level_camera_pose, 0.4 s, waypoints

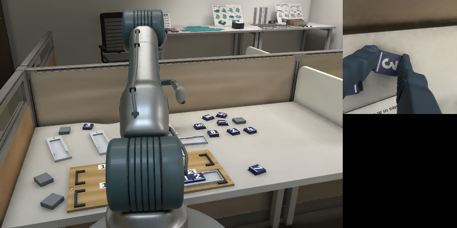R -54 511 1234, 16 92 34, 98 -12 -15, 35. Base. Camera 532, 0 38 93, 100 0 0
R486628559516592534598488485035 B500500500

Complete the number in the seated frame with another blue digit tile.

R486624558517593534598488484027
